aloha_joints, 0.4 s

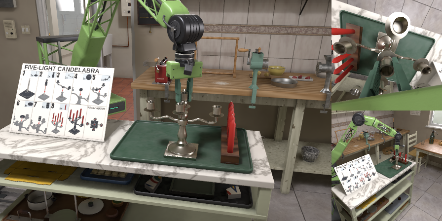R joints 0 34 87 0 59 -160, 901 -3 199, 0 0 -100, -35 -93 -1, 29. Torso joints 572. Base. Camera 1585 -669 511, -71 61 -34, 65 76 1
[0.005, 0.592, 1.523, 0.006, 1.024, -2.787, 0.27, 0.572, 0.000, 0.000, 0.000]

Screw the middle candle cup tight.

[0.006, 0.594, 1.520, 0.006, 1.028, -2.282, 0.19, 0.572, 0.000, 0.000, 0.000]
